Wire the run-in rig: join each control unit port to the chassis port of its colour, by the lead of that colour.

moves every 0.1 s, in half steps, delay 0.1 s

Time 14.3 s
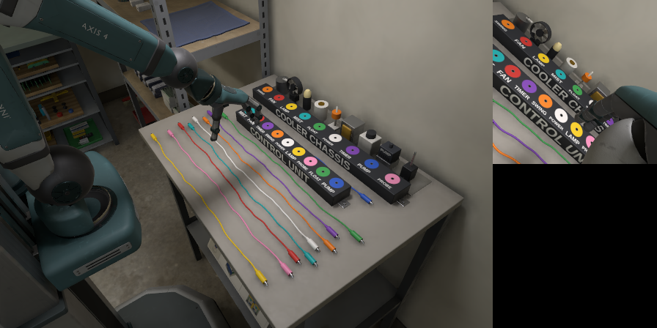C543 R482625419500600500584500554096t515488623i521606624m504606625e402519361

hold
Rm500498500
Ri498500500m500481499
Ri496500500m500456485
Ri495500500m501444462
Ri496500500m502457456
Rm502480467
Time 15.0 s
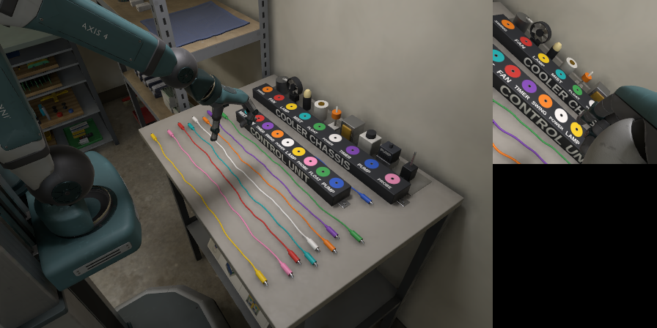C543 R482625419500600500584500554077t515488623i517605624m505554601e402519361

hold
Rm501498493
Rm500500495
B495500495
B482500483
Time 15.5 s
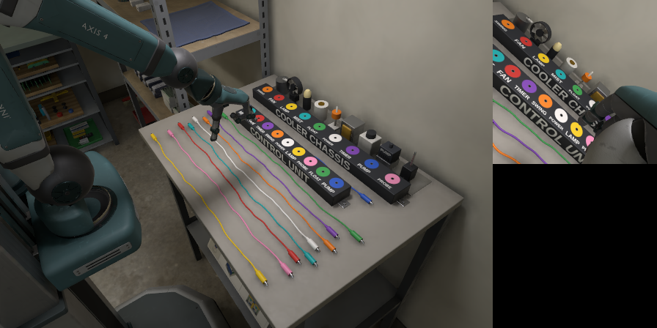C543 R482625419500600500584500554072t515488623i516605624m506543575e402519361

B465501468
R495496495 B453502457
B448502453
R500500500 B452502457
B464501467
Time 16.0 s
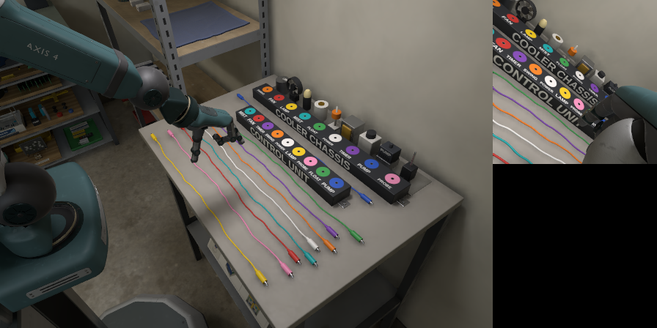C543 R472625396500600500590500543072t515488623i516605624m506544574e387519352

B481501482
R505502503
hold
hold
hold
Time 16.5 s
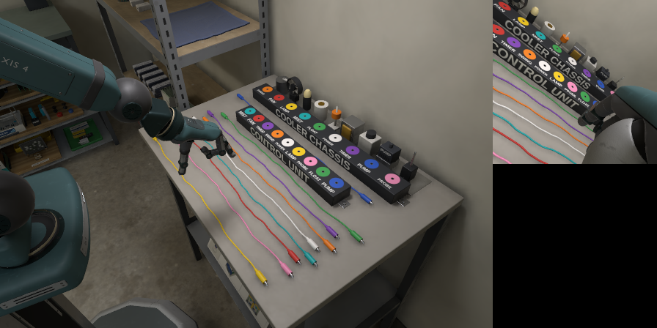C543 R468625389500600500592500539072t515488623i516605624m506544574e378519347

hold
hold
R512500491498500498500t500508501i500487501
R525500482495498495500t500512501i500483499
R530500479495498495500t500514501i500485497
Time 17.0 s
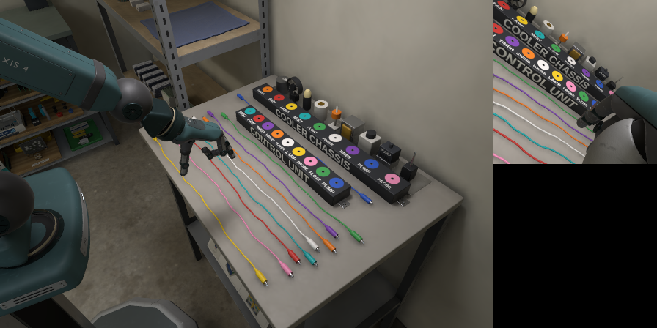C543 R469625388501600499592500539064t515492624i516598625m506544574e379519347

R532500476495498495500t500511497i500486485
R535500472492498494500t500511491i500488484
R542500468492498492500t501513483i501490487
R546500467490498492500t500510485i501491495
R543500466490496492500t500511490i501490499
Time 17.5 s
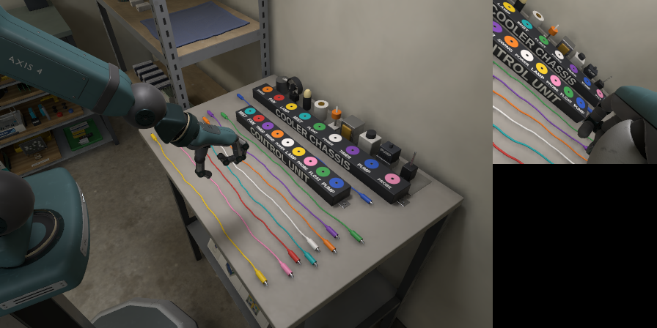C543 R479625381506600493591497540033t517513613i516576608m506544574e384519349

R543500466490496492500t501511496i501493500
R543500466490496492500t501510499i500495500
R545500465488496494500t500504499i500498499
R545500465488496494500t500504498i501492497m500500498
R545502465490496492500t500501500i500498500m500499500
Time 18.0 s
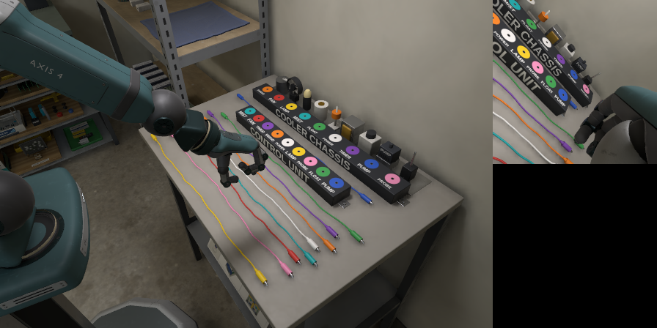C543 R490625373512598484590496544016t517525606i517567607m506544574e391520350

R543502466490496492500t501502500m500500501
R543502466488496494500t501502501i500501502m500500501
R544502468488496494500t501507498i501493498m500500499
R542512468490496494500t500502500i500501500m500501500
R540520468490496494500i500502500m500500501
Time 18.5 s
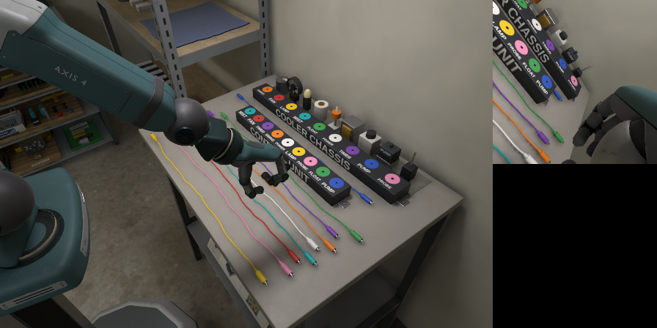C543 R502626364518595476588495548008t518530606i518562607m506543574e400521351

R540524470490496494500t500498501i499504501m500500501
R539526471491496496500
R531534475493498495500
R526542480493498497500
R523546483495498497500
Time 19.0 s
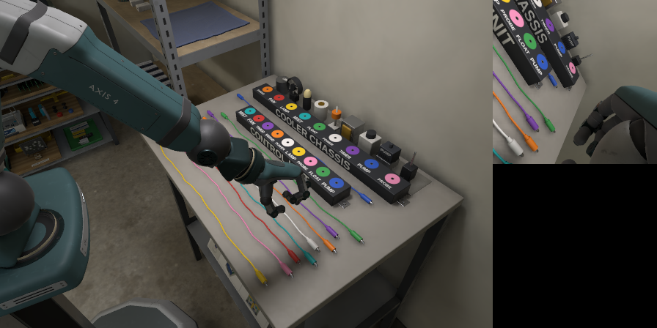C543 R512633357523592469586496551010t518529606i517565608m506543574e411524350

R523548483495498497500
R519548483
R517550486498500498500
R518550488498500498500
R516550488498500498500
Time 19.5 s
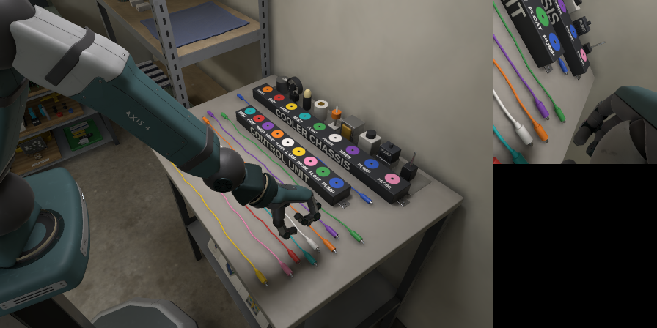C543 R517646353524591466586496551011t518529606i517565608m506543574e423530350

R514542489
R510534492498500498500
R511528493
R509528494
R505518495
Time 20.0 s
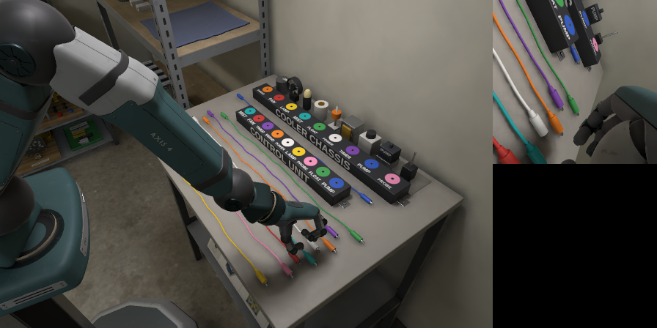C543 R521656351525590464586496551011t518529606i517565608m506543574e432536350

hold
hold
hold
R508516492505506503500
R516532482507512505500
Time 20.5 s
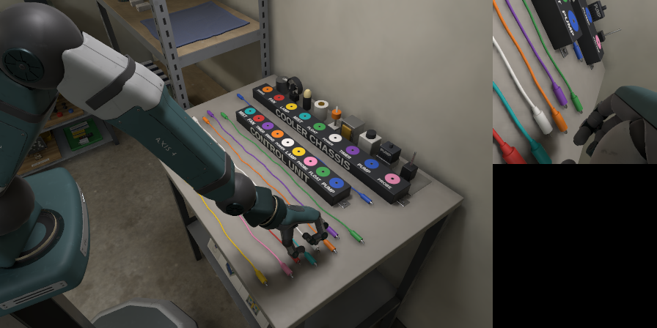C543 R521657350525590464586496551011t518529606i517565608m506543574e434538350

R518548480509514504500
R513550487507510503500
R502538500
R494520512502500500500
R488510519500496500500
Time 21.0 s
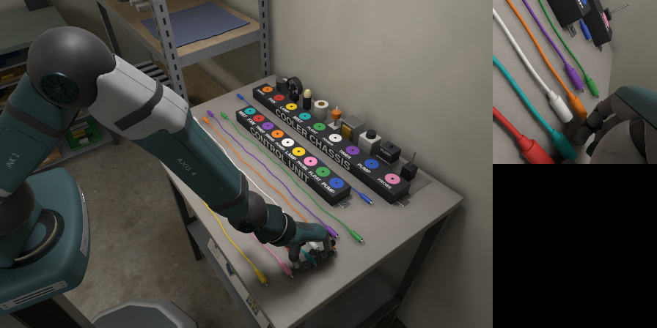C543 R524668347519593468590496544011t518529606i517565608m506543574e442544348

R486506520
R490504512
hold
Rt501499501
Rt501504501i501495501
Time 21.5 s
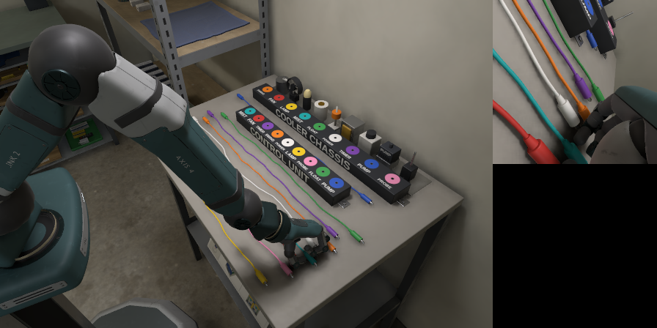C543 R522669351520593468589496545010t517529606i518565607m506543574e442544350

hold
hold
Rt500503500i500495500
Ri500495500
Rt500498500i500495500
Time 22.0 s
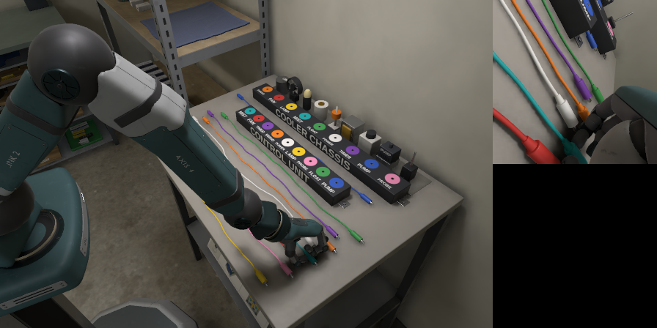C543 R522669351520593468589496545003t517534606i518559608m506543574e442544350

Rt501501499i501497499
Rt502509494i502490494m500500497
Rt503518490i504485490
Rt503519489i504483488m500500497
Rt502520489i504481488m500500497
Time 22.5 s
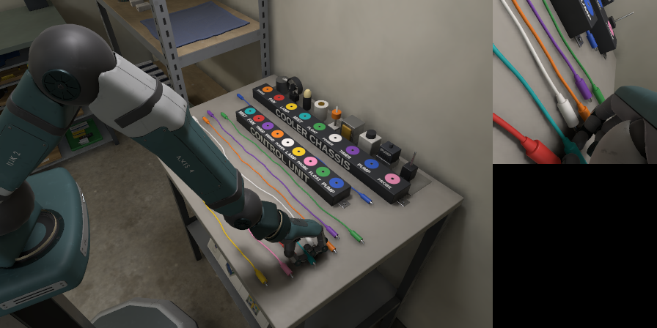C543 R522669351520593468589496545001t518535605i519557607m506543572e442544350

Rm500500497
Rm500500497
Rt502520488i504481487m500500497
hold
Rm500500497
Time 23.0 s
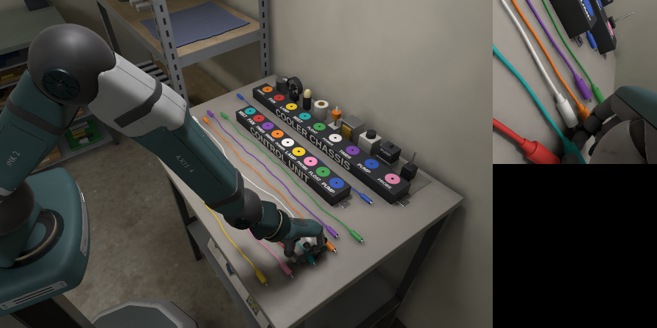C543 R522669351520593468589496545000t518535606i519557608m506543567e442544350

R498496502500500500500
R495480507502500500500m500500497
R494462518508504498500t502518489i504482488m500501498
R491450531517512494500t501515491i503485490m500501498
R489444541525518492500t500510494i502489493m500501498
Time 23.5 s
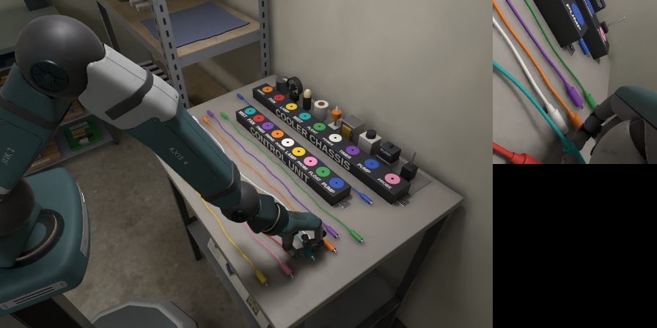C543 R521663353520594472590493543000t518535606i518557608m506544564e439542350

R490442545529520491500t500509495i502491494m500501498
R489442550531518493500
R488444554533518493500
R487450560533516493500
R484454567534514494500
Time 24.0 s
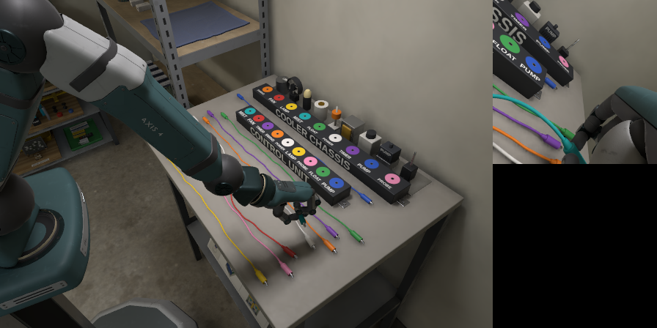C543 R518649367524597494595478523001t518535606i519557608m506545562e428533353

R482462576536512494500t500511494i502489493m500500501
R479472587536510496500t500510495i502490494
R478482595536506496500t500512493i502488492
R478490601534502498500t501514492i503486491
R477496606534500498500t502516491i502484489
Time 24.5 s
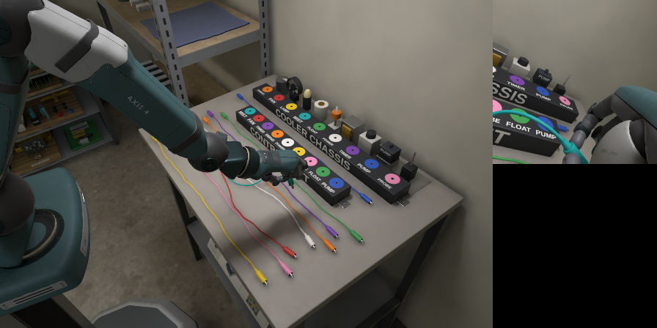C543 R513641389529593522595469506000t517536605i523556608m506545563e422530358

R477500606535500500500t503517491i499483488
R475500606535500502500t504518490i503481486
R475500606534498505500i504481486
R477498606534498505500
R476500604534498505500
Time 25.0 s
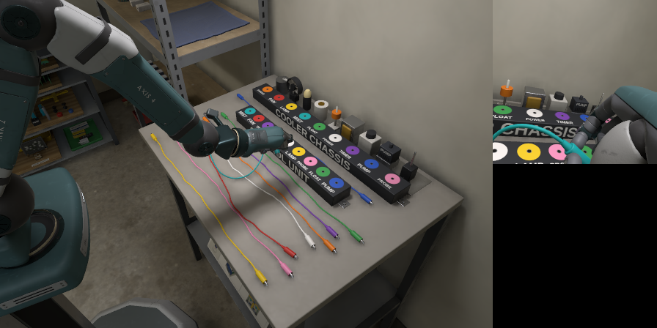C543 R507640417527583549596471497000t517536605i519556608m506545563e423532367

R476500604536498506500
R475500606537498508500
R475500606535496511500
R477500606533496511500
R478500603534496513500
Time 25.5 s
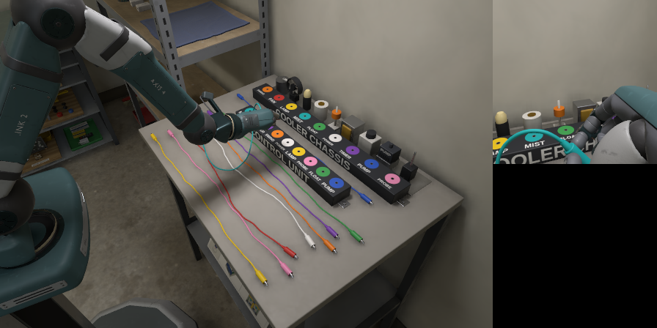C543 R501639444520565573598480491000t517536605i519556608m506545563e425538378

R478500603534496515500
R476504602534496515500
R478506601532496515500
R478514595528496514500
R481524586523494511500
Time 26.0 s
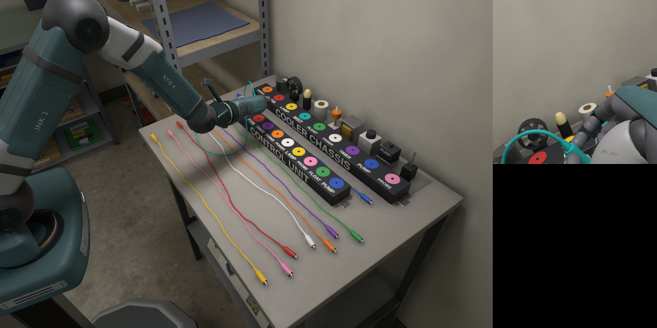C543 R495640472510543590599496491000t517536605i519556608m506545563e426546391

R484532573518496508500
R488534558512496508500
R492526537507498505500
R495512515t503515493i504484488
Rt503511495i503487491m500500498
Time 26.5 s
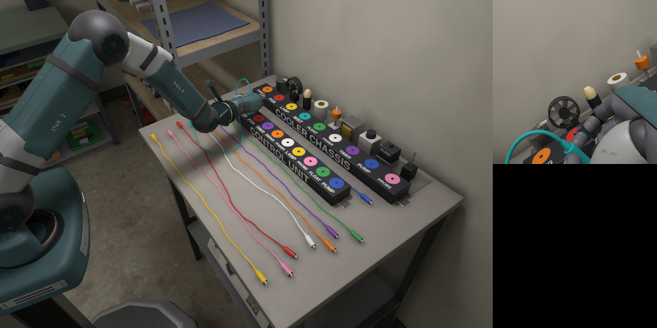C543 R492646487504533594600503494000t517536605i519556608m506545563e428558401

R500498498500500500500t502507498i502491494
Rm500500499
Rm500500501
hold
hold
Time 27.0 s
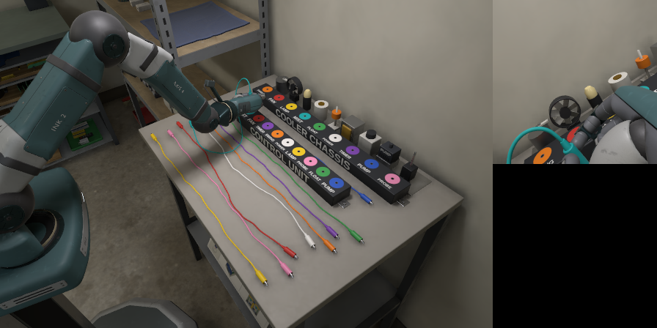C543 R492646487504532594600503494001t518535606i519556608m506545562e428558402

R500500500
hold
R500502500
R500514500
R500526500
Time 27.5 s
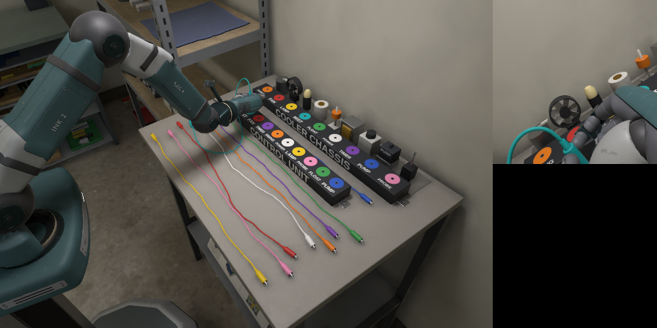C543 R492647487504532594600503494001t518535606i519556608m506545562e428558402

R500532500
R500528500
R498520500
R498510500
R497506497
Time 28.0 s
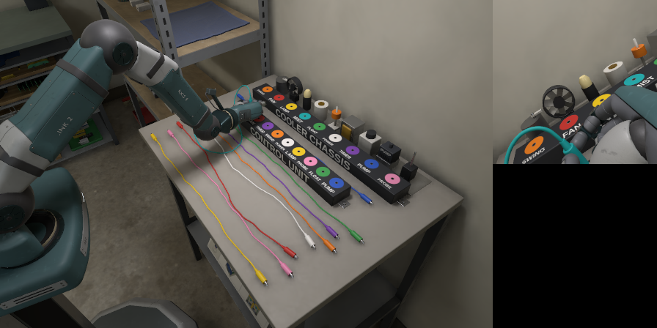C543 R491653487504532595600503495001t518535606i519556608m506545562e430563404

R494506493t501509496i502490493
R494506493t501511494i503488491
R492506494t501513493i503486489
R496508493t501515492i504484488
R501508494t501517491i504483487
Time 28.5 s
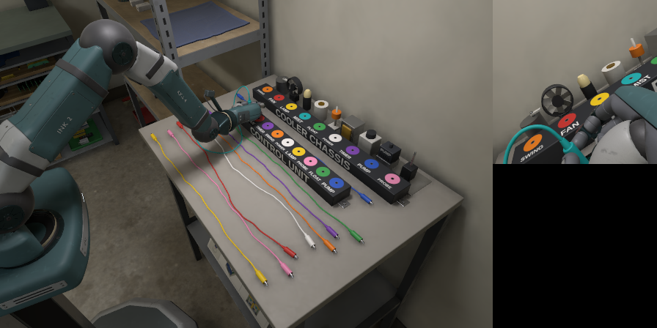C543 R490654486504532595600503495000t518535605i519556607m506545562e430563404

R499508494t502518490i504481485
R494510493
hold
hold
hold
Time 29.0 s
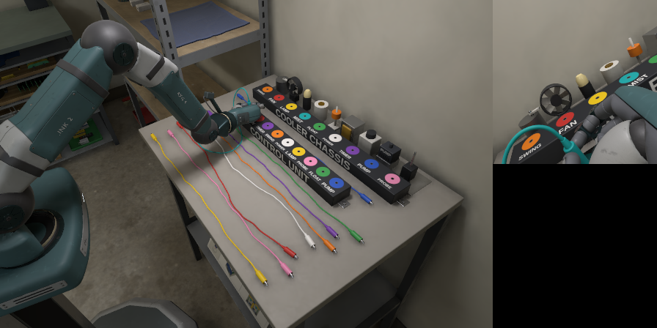C543 R490654486504532595600503494000t518536605i519557608m506545562e430563404

hold
hold
hold
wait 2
R497510495
R497514495
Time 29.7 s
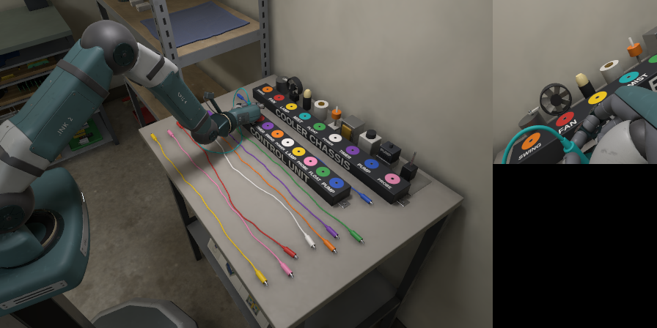C543 R490654486504532595600503494000t518536605i519557608m506545562e430563404

R495518495
R497522495
R497524495
R497522495
Rt502517492i504480484
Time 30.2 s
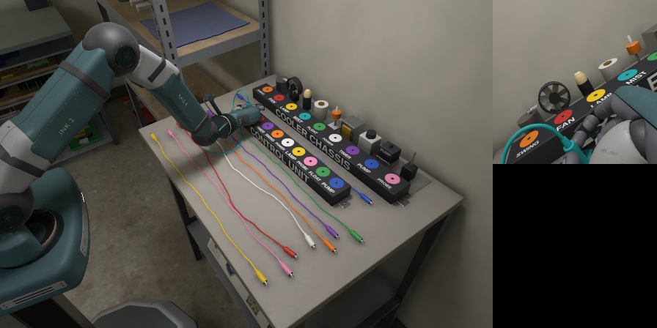C543 R490656485505532595600502494000t519536605i519557608m506545562e431565405

Rt502518489i504481486
hold
hold
hold
R497510497t500510495i502489494
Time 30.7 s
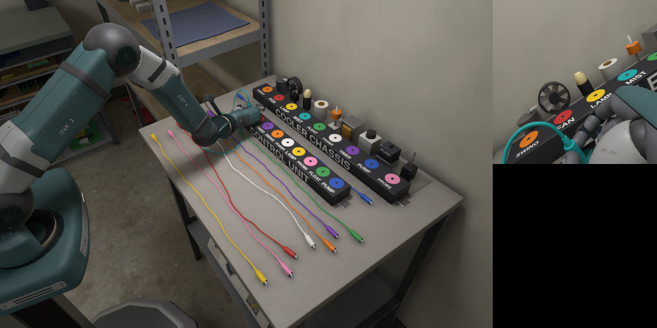C543 R490656485505532595600502494000t519536605i519557608m506545562e431565405

R500504498t500499500i500499500
R500502500t500497501i500502500
Rt500495501i500504500
Rt500493502i500507500m500499503
Rt499493502i499507500m500499506
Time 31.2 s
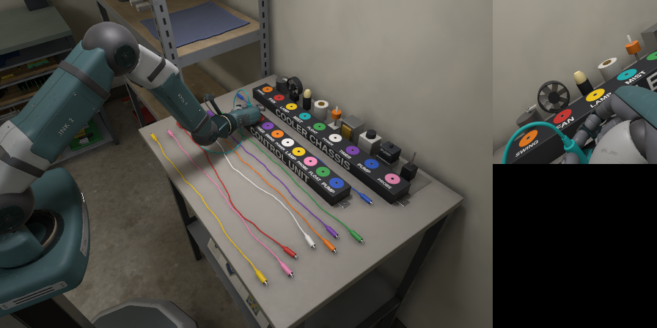C543 R490656485504533594600503494004t519534605i518560608m506545562e431564404

Rt499497501m500499506
R501498496t499500500i499501500m500500510
R500486480500502500500m500500509
R497468462500504500500m500500509
R500446445493504495500m500500504
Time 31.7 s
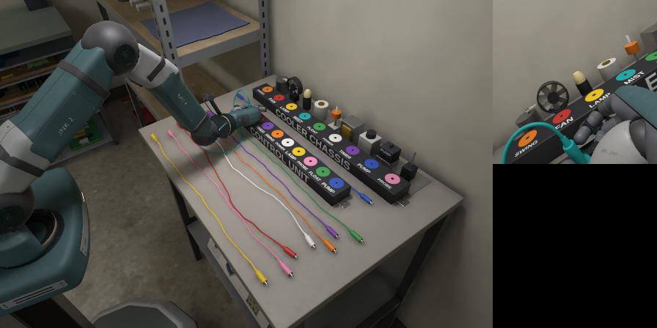C543 R490655484505533594600503494011t518529606i517566608m506544573e430563404

R501436432486504491500m500500499
R506444427477502487500m500500498
R510462428469500482500
R513472429467498481500m500500499
R510476428465498481500
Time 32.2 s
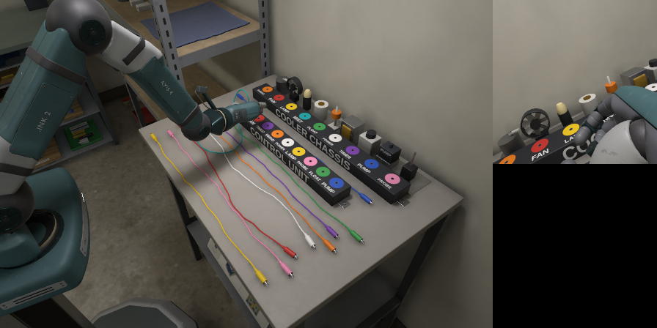C543 R491643466511546588599493492011t518529606i517565608m506544575e426547391

R512478426465496481500
R512480428464496484500
R514484427464496486500
R514488425464496486500
R513492423464496486500
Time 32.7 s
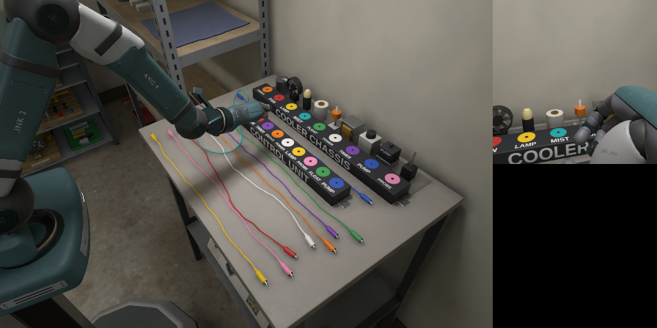C543 R495638447518569570597475500011t518529606i517565608m506544574e422536379

R513494423462494486500
R513496423462494488500
R515496421463494490500
R515496421463494490500
R515498421461492492500
